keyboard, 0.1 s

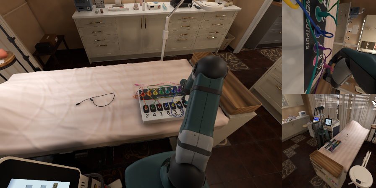R 379 701 695, 69 64 34, -45 0 89, 0, tips 18 36 106, 19 55 108, 6 45 63. Base. Head -12 49. Camera 798, 0 75 66, 100 0 0

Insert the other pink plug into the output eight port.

> d1 f4 w2
